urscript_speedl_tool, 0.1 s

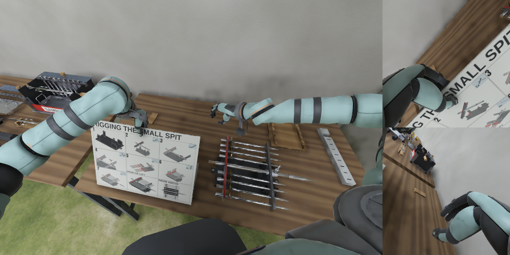R 109 458 449, -24 94 24, -66 -34 67, 26, tips 13 20 104, 18 59 106, 3 59 106. L -175 431 356, -5 97 -25, -17 -26 -95, 8, tips 14 -28 104, 19 -48 105, 4 -49 105. Base. Camera 680, 1 75 66, 100 -1 0

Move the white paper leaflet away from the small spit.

speedl(in_tool([0.000, 0.000, 0.000, 0.00, 0.00, 0.00]), a=5) # right
rq_move(171) # right
set_thumb([0.000, 0.000, 0.000]) # right
set_index([0.000, 0.000, 0.000]) # right
set_middle([0.000, 0.000, 0.000]) # right
speedl(in_tool([0.004, -0.005, -0.004, 0.00, 0.00, 0.00]), a=5) # left
rq_move(154) # left
set_thumb([0.000, 0.000, 0.000]) # left
set_index([0.000, -0.017, 0.001]) # left
set_middle([0.000, -0.017, 0.000]) # left
set_base([0.000, 0.000, 0.00])
